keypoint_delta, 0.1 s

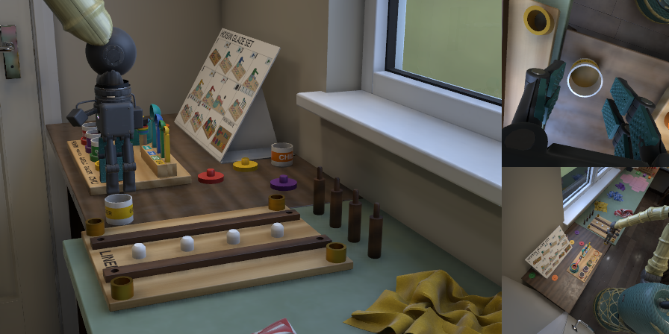R -246 412 1236, -1 100 0, -36 0 93, 59. Base. Camera 497, 0 30 95, 100 0 0

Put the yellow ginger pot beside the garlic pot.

R501513500 B500500500
